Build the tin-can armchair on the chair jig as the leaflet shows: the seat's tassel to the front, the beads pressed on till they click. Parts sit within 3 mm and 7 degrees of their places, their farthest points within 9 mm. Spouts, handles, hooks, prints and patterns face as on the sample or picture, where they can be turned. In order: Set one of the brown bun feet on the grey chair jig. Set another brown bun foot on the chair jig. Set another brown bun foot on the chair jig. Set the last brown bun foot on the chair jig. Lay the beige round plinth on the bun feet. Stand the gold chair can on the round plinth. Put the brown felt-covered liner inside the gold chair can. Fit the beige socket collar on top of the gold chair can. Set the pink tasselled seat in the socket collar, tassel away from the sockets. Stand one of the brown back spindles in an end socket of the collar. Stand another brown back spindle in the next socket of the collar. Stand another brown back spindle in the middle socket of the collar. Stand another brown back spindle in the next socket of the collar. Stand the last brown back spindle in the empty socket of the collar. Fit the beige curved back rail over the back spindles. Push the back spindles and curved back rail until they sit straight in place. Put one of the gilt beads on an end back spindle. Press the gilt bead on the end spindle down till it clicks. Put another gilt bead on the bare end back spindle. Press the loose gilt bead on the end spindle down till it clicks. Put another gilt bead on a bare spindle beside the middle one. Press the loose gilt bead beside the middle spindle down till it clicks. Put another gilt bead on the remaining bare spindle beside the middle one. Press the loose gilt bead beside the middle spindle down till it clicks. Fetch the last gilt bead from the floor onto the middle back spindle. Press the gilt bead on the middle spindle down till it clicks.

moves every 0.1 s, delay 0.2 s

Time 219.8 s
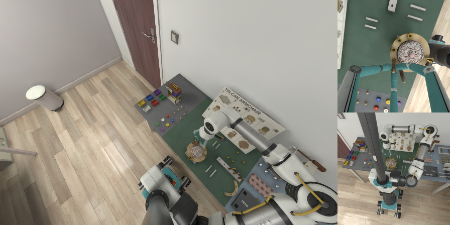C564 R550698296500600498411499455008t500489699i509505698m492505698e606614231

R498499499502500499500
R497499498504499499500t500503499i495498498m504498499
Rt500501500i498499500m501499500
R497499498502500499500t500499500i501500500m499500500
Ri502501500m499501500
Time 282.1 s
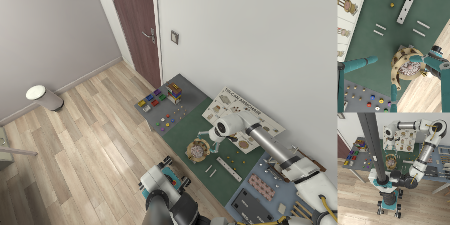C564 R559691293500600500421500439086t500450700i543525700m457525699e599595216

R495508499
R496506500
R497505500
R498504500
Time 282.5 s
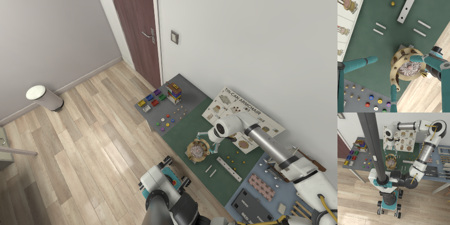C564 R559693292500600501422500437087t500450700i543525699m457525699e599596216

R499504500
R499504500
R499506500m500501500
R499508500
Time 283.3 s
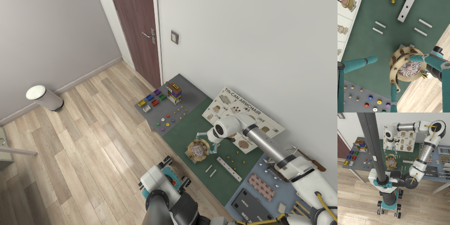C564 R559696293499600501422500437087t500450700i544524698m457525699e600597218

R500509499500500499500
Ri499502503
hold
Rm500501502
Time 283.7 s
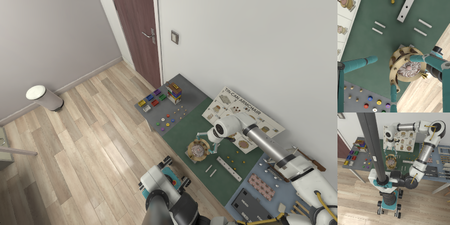C564 R559696293499600500422499437087t500450700i543524698m456525699e601597218

R500507500
R499506500
R499504500
R499502499i500501502
R499500499
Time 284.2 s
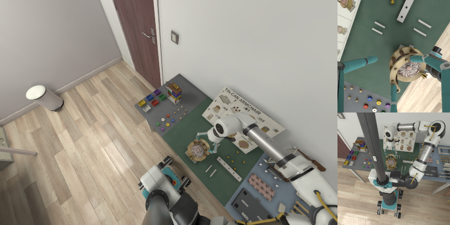C564 R559696293499600500422499437087t500450700i543525699m456525700e601597219

R499497499501499499500
R499492500501495499500
R498487501500489499500t500498500i502500500m499500500
R493486504500484499500i502500499m499500499
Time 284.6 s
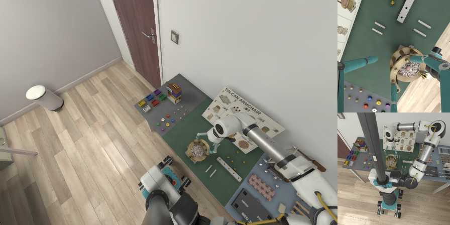C564 R559695292500600500423500436088t500450700i543526701m456526701e600597217

R489489506499481498500t500499500
R487495508499483498500i501500499e495500513
R487499508499486499500e495500513
R491501505499491500500
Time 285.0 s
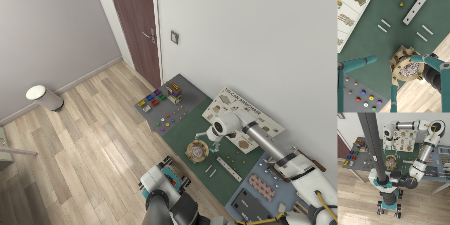C564 R557691294501600500436500423090t500448700i545526700m456526700e599597219

hold
hold
hold
R498499496501505500500t500497500i502501500m497502500
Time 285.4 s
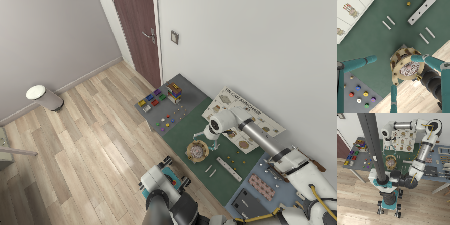C564 R555691295502600498444500417091t500448700i545526700m456526700e598596222

R497500492501511500500t500491500i507504500m492504500
R497500488501516500500t500491500i508504500m492505500
R497501485501519501500
R497501486501519501500
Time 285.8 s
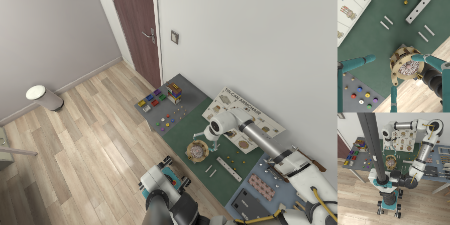C564 R554691293501600499438500422101t500442700i549529700m451529700e598596221

R497500488501516501500
R498500492500510501500
hold
hold
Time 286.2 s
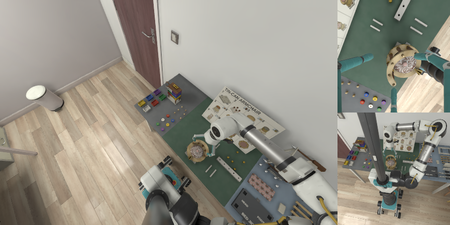C564 R554692289500600500423500436109t500439700i553530700m447531700e598594216

hold
hold
R498502501
R499504501
R499505500
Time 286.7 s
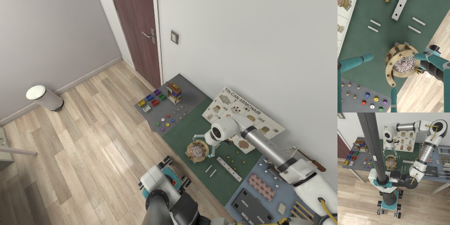C564 R554692288500600500421500438109t500439700i553530700m447531700e598594215

R499505500
R498505500
R498505500
R499505500
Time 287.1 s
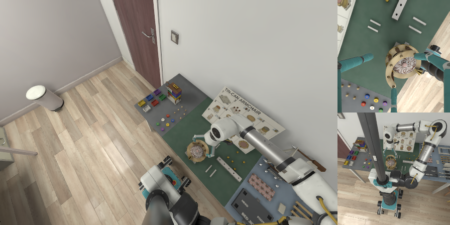C564 R554694288500600500421500438109t500439700i553530700m447531700e599595216

R500506501i499500500
R501506501
R502506501
R502506502i498500501m500499500
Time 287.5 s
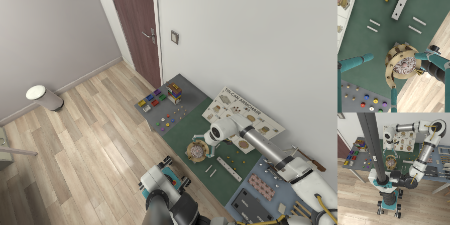C564 R554695289500600499421499438111t500439700i554531699m447531700e599595217

R503506502
R503506502
R504506502i497497502m501498500
R504506502
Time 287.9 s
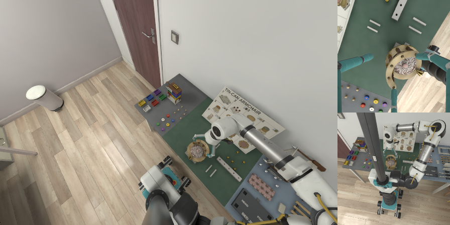C564 R555695289499600498421498438112t500439700i555533698m446532699e600596218

R503506502i496496502m501497501
R502506501502500499500
Ri495496502
hold
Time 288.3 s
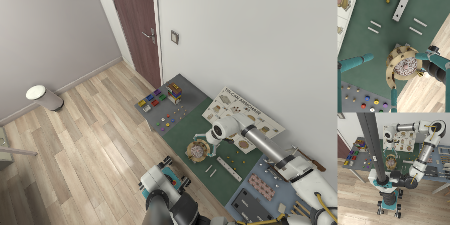C564 R556695290499600498421498438111t500439700i555532699m447531699e600596218

Ri496497502m501498501
hold
R500507501
R501508501
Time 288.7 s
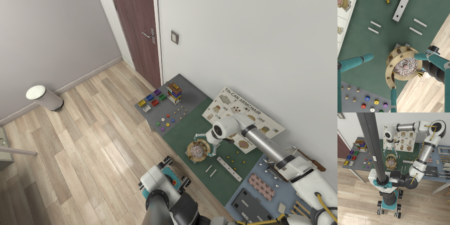C564 R557695290499600498421498438110t500439700i553531699m446530699e600596218

R501509501m501498501
R502510501i497497502
R502510502
R502511501m502499501
hold
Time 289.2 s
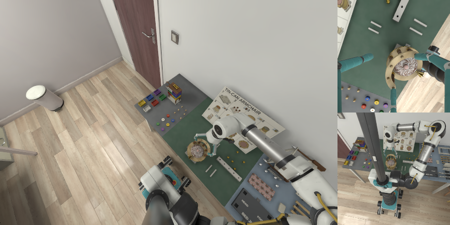C564 R557695290499600498421498438110t500439700i553531699m446530699e600596218

hold
R501507500
R501504500
R500501500i497495503
R499498499
